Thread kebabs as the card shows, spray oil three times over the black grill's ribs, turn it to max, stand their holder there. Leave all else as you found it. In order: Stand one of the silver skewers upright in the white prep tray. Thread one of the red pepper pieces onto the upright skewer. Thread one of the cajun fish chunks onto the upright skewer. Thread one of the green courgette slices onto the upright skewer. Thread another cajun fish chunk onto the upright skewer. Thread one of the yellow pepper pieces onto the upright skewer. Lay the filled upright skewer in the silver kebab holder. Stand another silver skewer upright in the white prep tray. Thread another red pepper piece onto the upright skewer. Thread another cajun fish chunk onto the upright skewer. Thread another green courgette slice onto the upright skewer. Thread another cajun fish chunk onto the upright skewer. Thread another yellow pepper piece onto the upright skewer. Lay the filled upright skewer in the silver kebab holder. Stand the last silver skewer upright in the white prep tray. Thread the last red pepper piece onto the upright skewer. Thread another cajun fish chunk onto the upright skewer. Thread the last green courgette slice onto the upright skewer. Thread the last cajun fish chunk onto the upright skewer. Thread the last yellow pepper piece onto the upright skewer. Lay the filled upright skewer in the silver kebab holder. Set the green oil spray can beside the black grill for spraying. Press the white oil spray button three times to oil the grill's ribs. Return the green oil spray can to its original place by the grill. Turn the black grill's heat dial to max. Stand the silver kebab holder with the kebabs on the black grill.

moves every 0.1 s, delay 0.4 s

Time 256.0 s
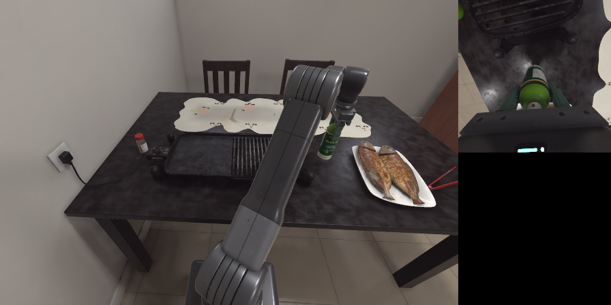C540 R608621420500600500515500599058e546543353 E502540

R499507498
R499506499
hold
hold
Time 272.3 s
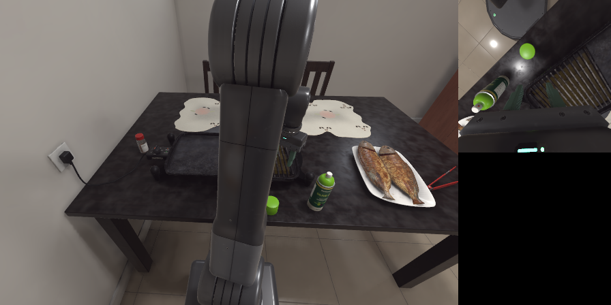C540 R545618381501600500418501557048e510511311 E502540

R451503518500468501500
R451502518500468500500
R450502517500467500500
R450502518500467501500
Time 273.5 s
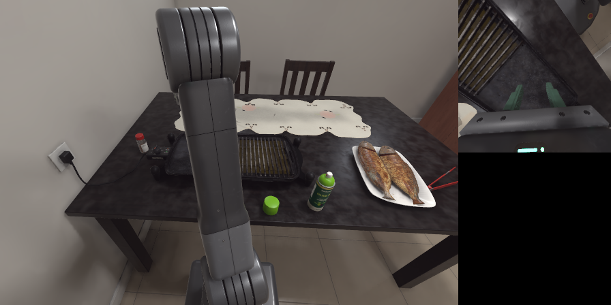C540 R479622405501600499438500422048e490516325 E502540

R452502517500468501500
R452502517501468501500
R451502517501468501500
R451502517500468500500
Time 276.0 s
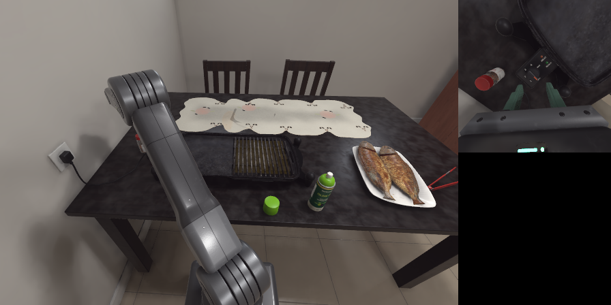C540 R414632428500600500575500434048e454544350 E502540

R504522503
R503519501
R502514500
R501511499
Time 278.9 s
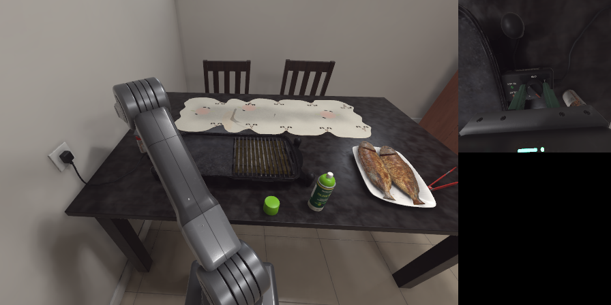C540 R415647431500600500401500515034e452550355 E502540

R504500498500555499500
R504500498499555499500
R505500498499551499500
R505500498499546499500
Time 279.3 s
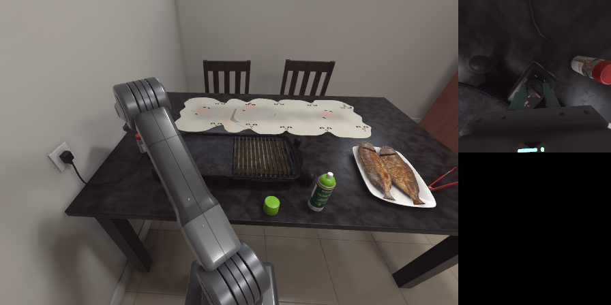C540 R415647431499600501445499584034e453550355 E502540

R505500498499537499500
R505500498499527499500
R505500498499519499500
R504500498499514499514
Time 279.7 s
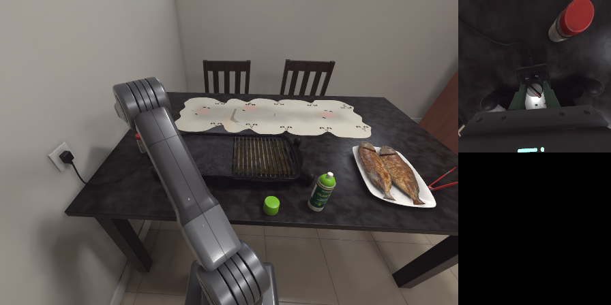C540 R415647431499600501521499598034e453549354 E502540

hold
hold
R504501498500501499500
R502497499
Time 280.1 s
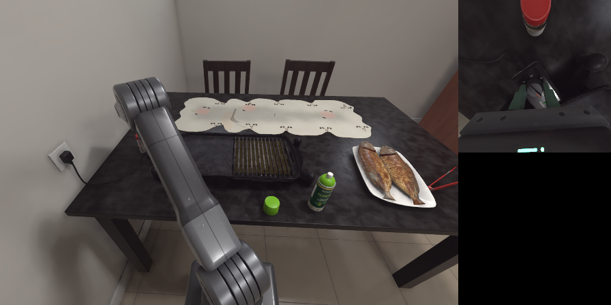C540 R415647431499600501556500583034e453549355 E502540

R500488499
R500479499
R501471499
R501469499
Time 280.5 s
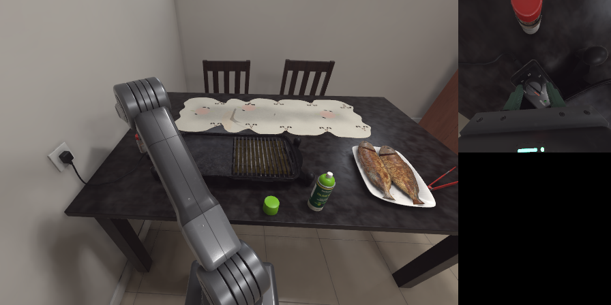C540 R416648431500600500559500581048e452549355 E502540

R501475499
R501484499
R501491499
hold
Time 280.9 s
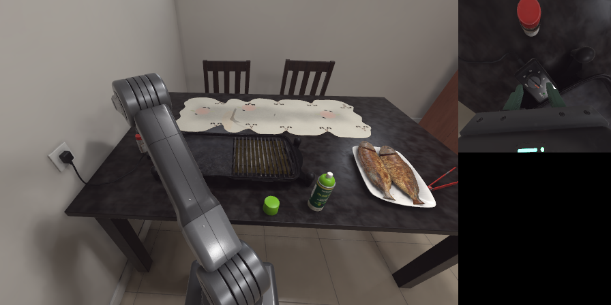C540 R416638431500600501559499580048e454547353 E502540

hold
hold
hold
R498496495500491500474
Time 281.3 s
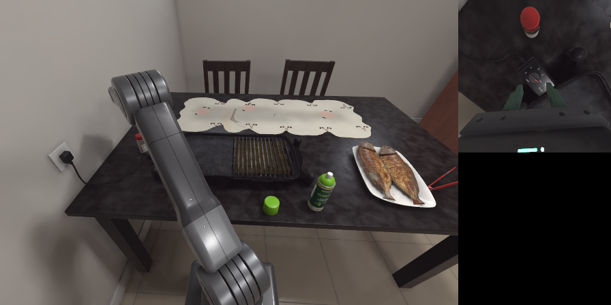C540 R416632431500600500559500580048e455544351 E502540

R495493489500481500500
R492490483500470500500
R490487478500462500500
R489485476500458500500
R488485476500456500500
R488486476500455500500
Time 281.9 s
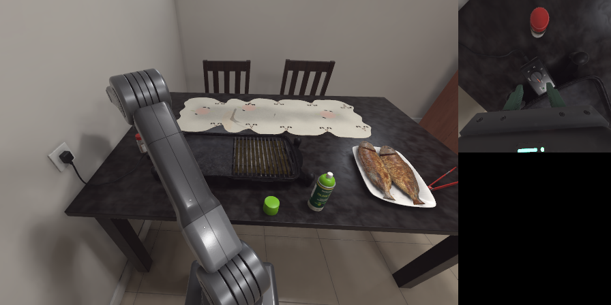C540 R415631429500600500547500588048e455543350 E502540

R488485476499455500500
R489485475499455500500
R488485475500455500500
R488485475500455500500
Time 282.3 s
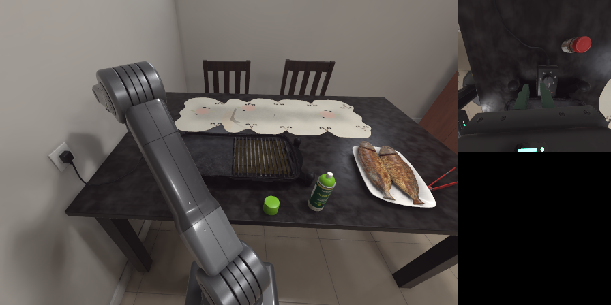C540 R409625419500600501486499599022e454538343 E502540

R488485476500456500500
R489486476500456500500
R489486475500455500500
R488485475500455499500
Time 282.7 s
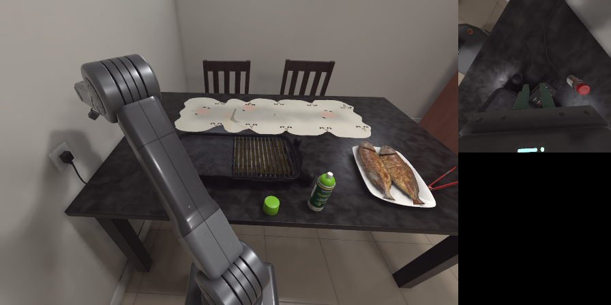C540 R404619408500600501426500567022e454533335 E502540

R488485476500455500500
R488486477499456500500
R490486478499459500500
R491488480500464500500
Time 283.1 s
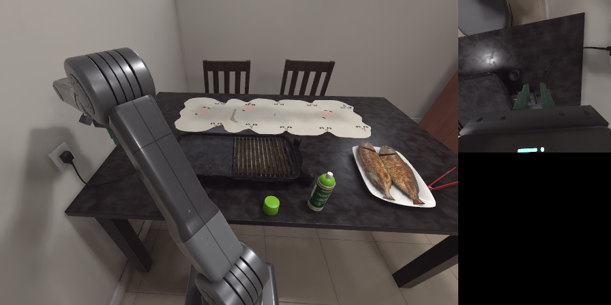C540 R398613398500600501400500504022e455529328 E502540

R493490483500470500500
R495493488500479500500
R497495493500487500500
R499497496500494500500
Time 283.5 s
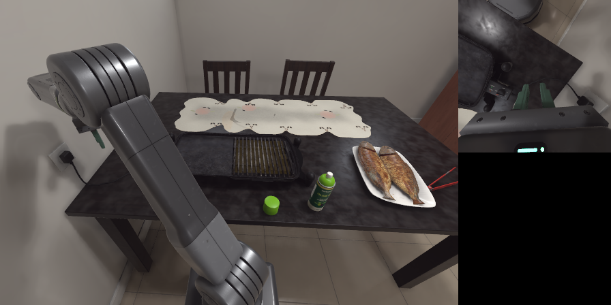C540 R393607388500600500419500441022e455526322 E502540

hold
R501499500500500500500
hold
hold
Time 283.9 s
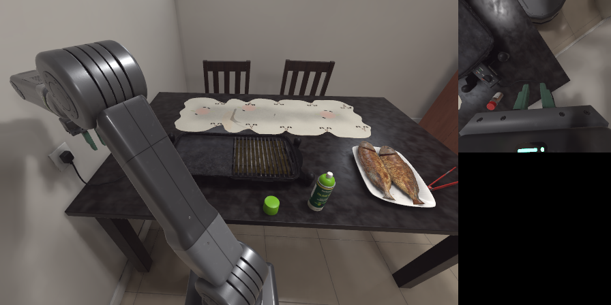C540 R390604383500600500444500417022e455525319 E502540

B497498503
B491495507
B485492512
B479489517
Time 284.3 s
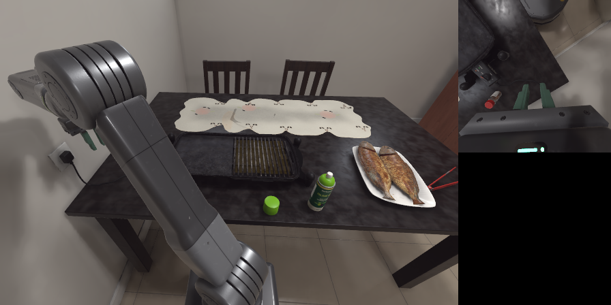C540 R390604382500600500445500416022e455525319 E502540

B473485521
B468482525
B463479530
B458476534
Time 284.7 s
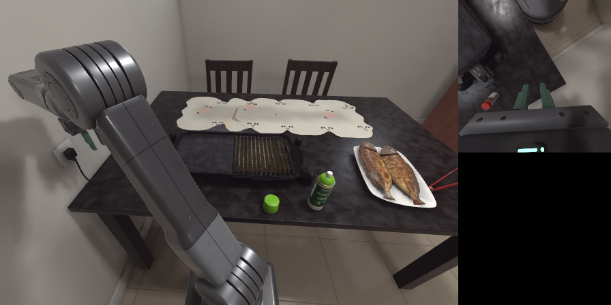C540 R390604382500600500445500416022e455525319 E502540

B454473537
B450471541
B447469544
B444468545
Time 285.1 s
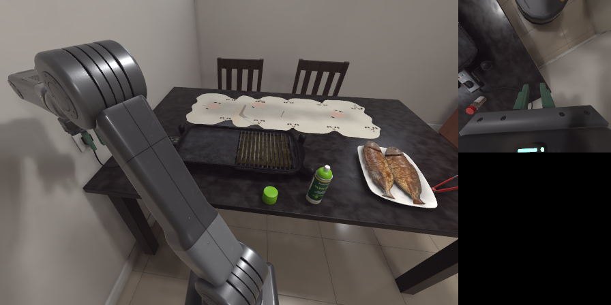C540 R390604382500600500445500416022e455525319 E502540

B442466547
B440465549
B439464550
B439464550
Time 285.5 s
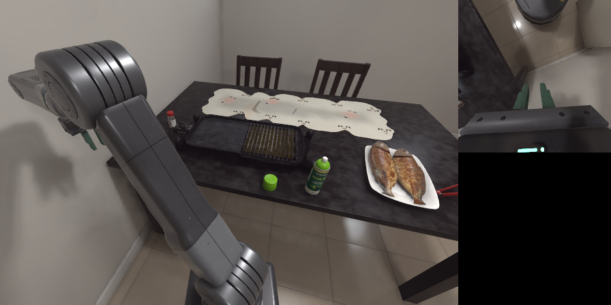C540 R390604382500600500445500417022e455525319 E502540

B440464549
B440464549
B441465548
B443467546
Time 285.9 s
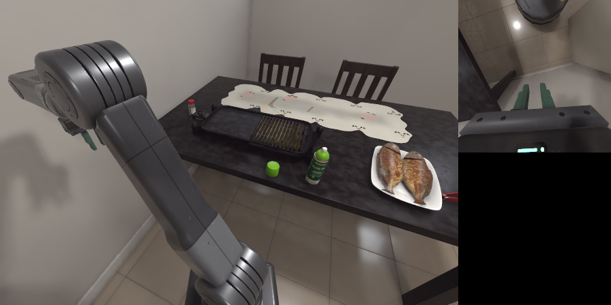C540 R390604382500600500445500417022e455525319 E502540

B446469544
B450471541
B453473538
B457475535
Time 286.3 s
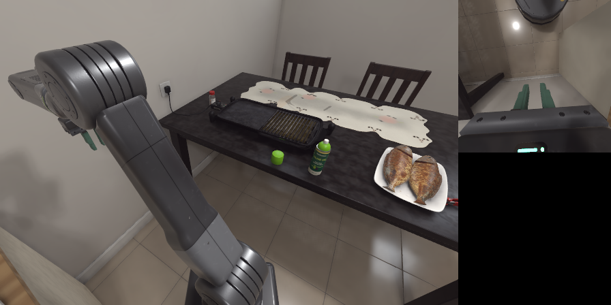C539 R390603383500600500445500416022e455525319 E502540

B461477532
B466481528
B471484523
B477487518
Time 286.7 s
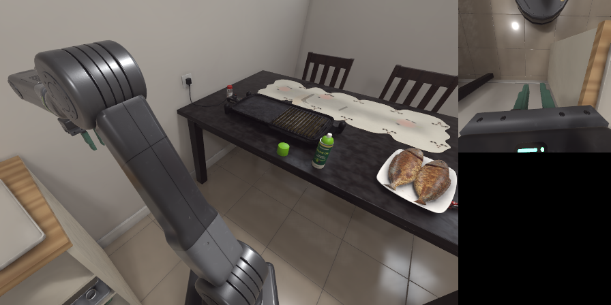C540 R390603383500600500445500416022e455525319 E502540

B483491514
B489494509
B495497504
B500503504
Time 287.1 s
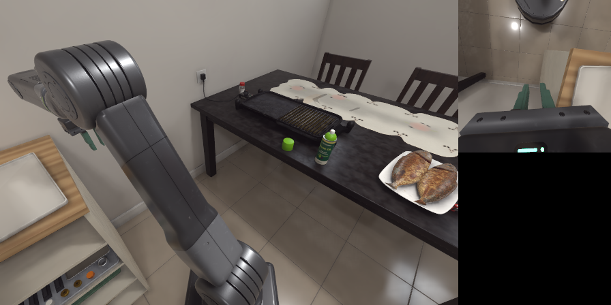C539 R390603383500600500445501416022e455525320 E502540

B502512511
B503521522
B504529532
B505537540
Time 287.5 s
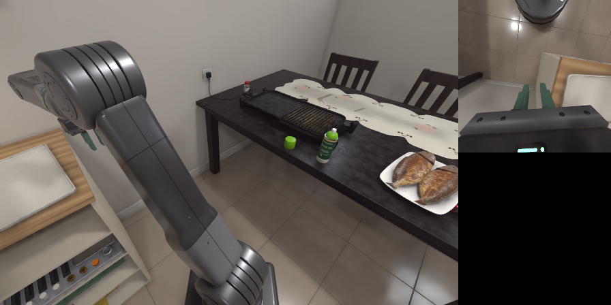C539 R390603383500600500445501416022e455525320 E502540

B505545548
B505552555
B506557561
B506561566
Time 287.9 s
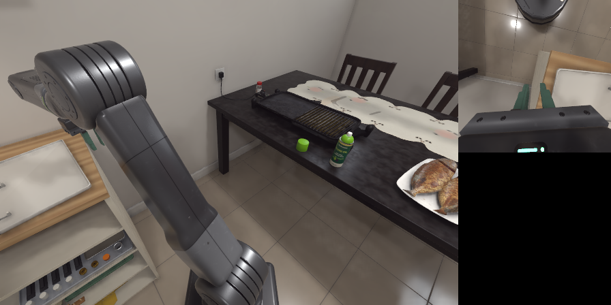C540 R390603382500600500445500416022e454525319 E502540

B506565569
B506567571
B506568573
B506567572
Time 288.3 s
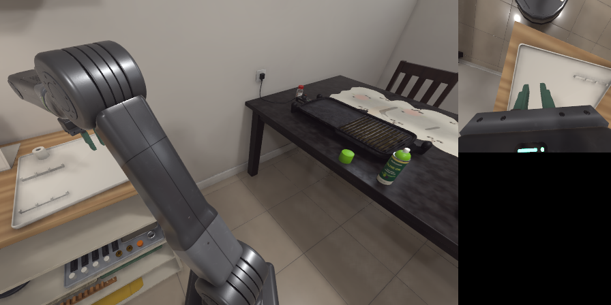C540 R390604382500600500445500416022e454525319 E502540

B506565570
B506561566
B506557561
B506551555
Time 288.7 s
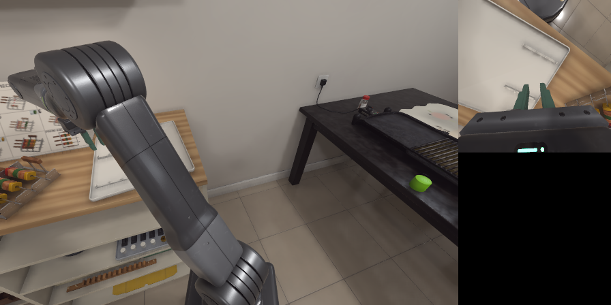C540 R390604382500600500445500416022e455525319 E502540

B505545549
B504538541
B504530532
B503521523
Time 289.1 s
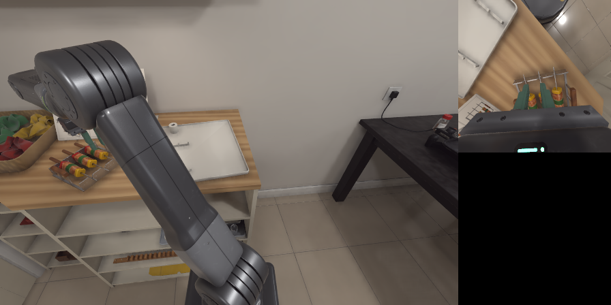C540 R390604382500600500445500416022e455525319 E502540

B502512513
hold
hold
R505499507500501500500 B500500500
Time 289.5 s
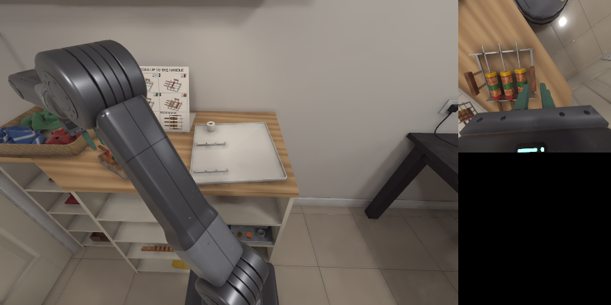C540 R390604382501600500445500417022e456525319 E502540

R508501515500502500500
R509507517500503500500
R509512514500503501500
R506513508
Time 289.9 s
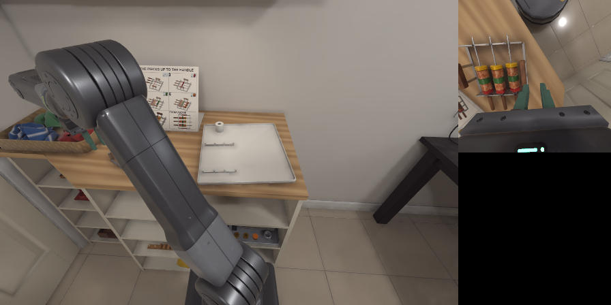C540 R390603382500600500445500417022e455525319 E502540

R503511502500500500500
R501506499
hold
hold
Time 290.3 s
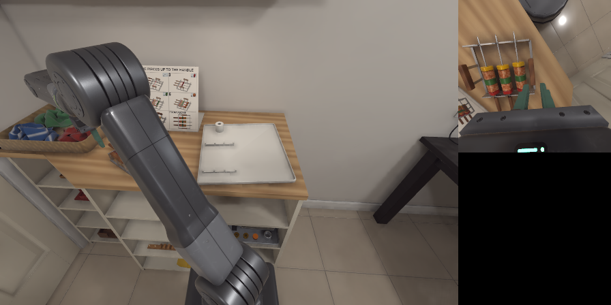C540 R393606389500600500442500419022e455526323 E502540

hold
hold
R501508499
R500518498
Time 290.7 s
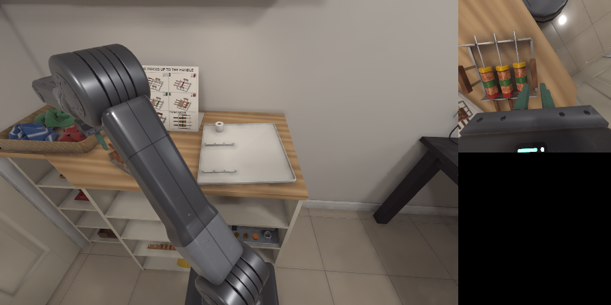C540 R394610390500600500442500419022e455527324 E502540

R500524498
R501525498
R501524499
R501521499
R501517499
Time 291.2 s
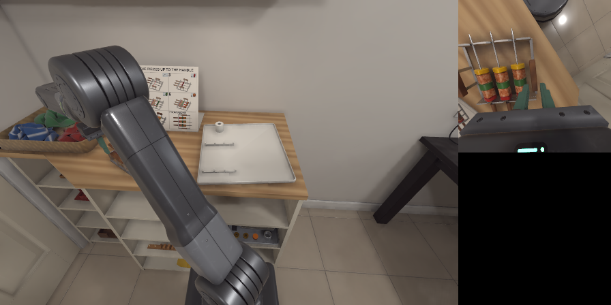C540 R394615390500600500442500419022e454528324 E502540

R501513499
hold
R501501500
R501499500500500500478
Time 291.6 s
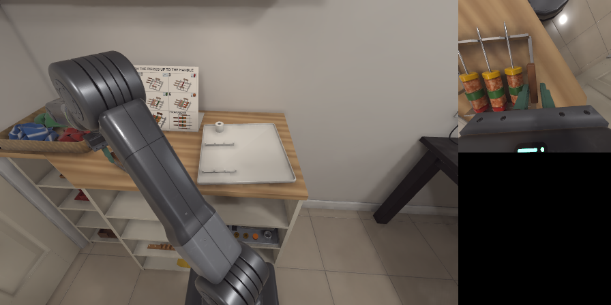C540 R394626389500600500442500419022e451530326 E502540

hold
hold
hold
hold
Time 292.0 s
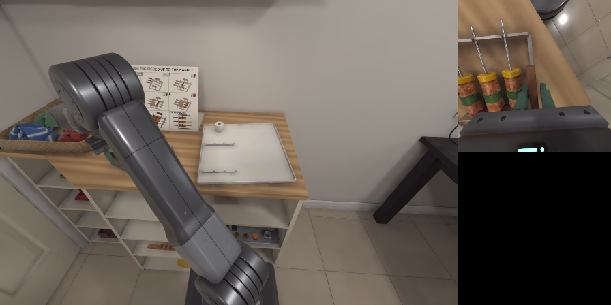C540 R394628389500600500442500419022e450531327 E502540

hold
hold
hold
R501498499502500499500
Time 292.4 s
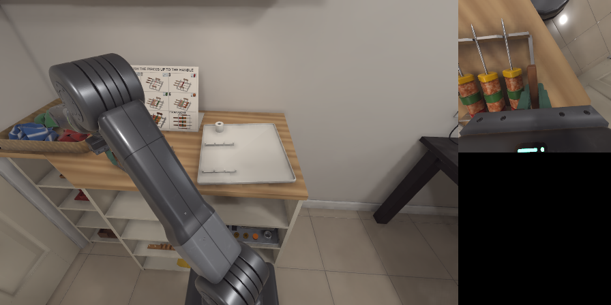C540 R394628390500600500442500419014e450531327 E502540

R501497500503500498500
R502496501505500497500
R503495501508500495500
R503493501509500494500
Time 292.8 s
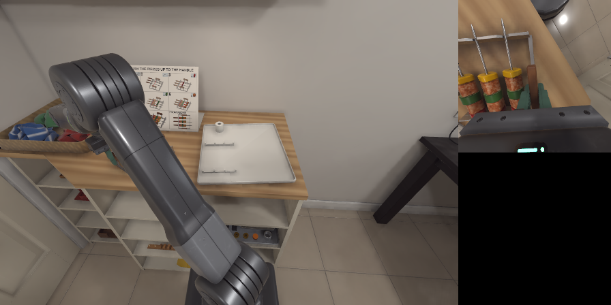C540 R394628389500600500442500419014e450531327 E502540

R502490501509500494500
R502486501
R502484500503500498500
R505485502503502498500
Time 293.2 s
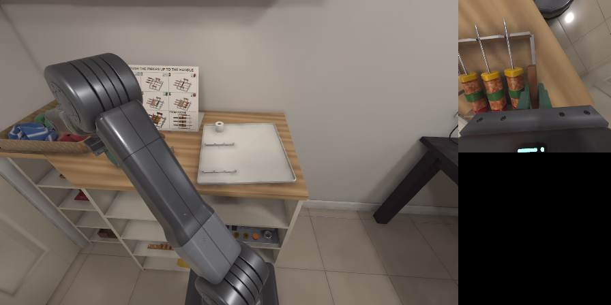C540 R394628390504600506442508419015e450530325 E502540

R508490503503505498500
R512493505503509498500
R516494507502512498500
R521492510502514499500
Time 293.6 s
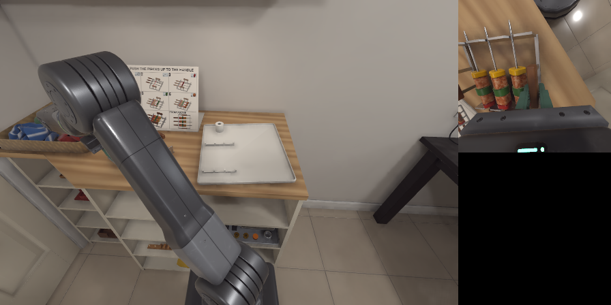C540 R395623390508599511442514420017e450529323 E502540

R525491512502517499500
R528491513502520498500
R530491513502522498500
R531490514502522498500
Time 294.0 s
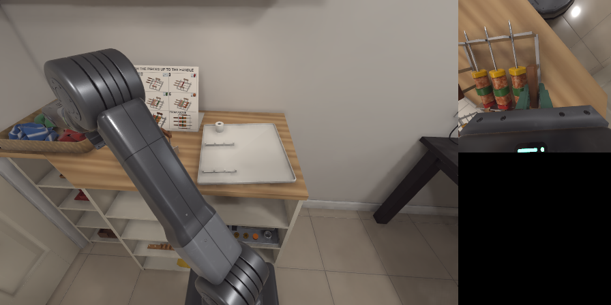C540 R400621393511599511430515430017e452529324 E502540

R531490514502522498500
R530490515501522498500
R530490514501523498500
R531490514501523498500
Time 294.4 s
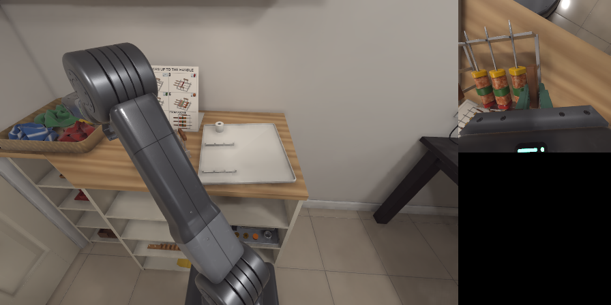C540 R413619399514599507411515457017e457527327 E502540

R531490514501522498500
R530491514501522498500
R530491514500522498500
R531490514500522498500
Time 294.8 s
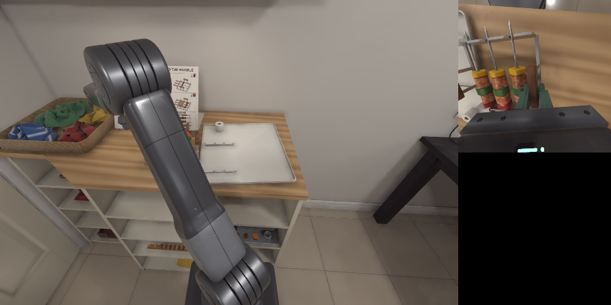C540 R426616406515599502402515491017e462526330 E502540

R531490514500523498500
R530490514500523498500
R530491513499522498500
R530491514500522498500
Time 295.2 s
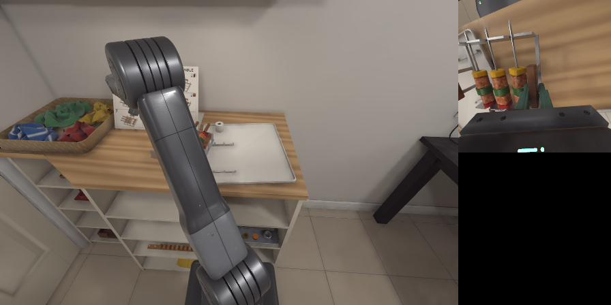C540 R439613413515599497405515526017e467526335 E502540

R530490514499522498500
R530490514498522498500
R530491513498522498500
R530491513499522499500
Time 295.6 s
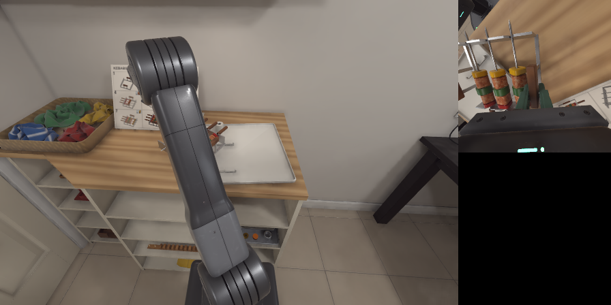C540 R451610420512599492420515558017e473527339 E502540

R530490514499523499500
R529490514498522499500
R528491514498521499500
R526492512498520499500
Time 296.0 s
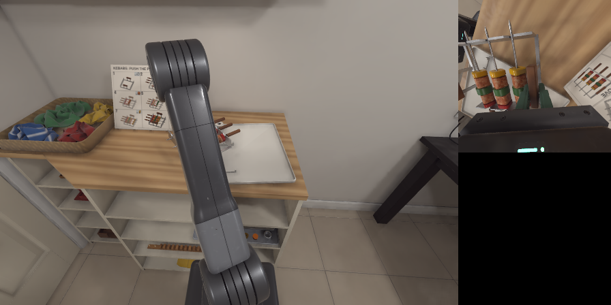C540 R464607427509599488446515583017e478528344 E502540

R523492510498517499500
R519493508498514500500
R515494506498511500500
R510495503498507500500
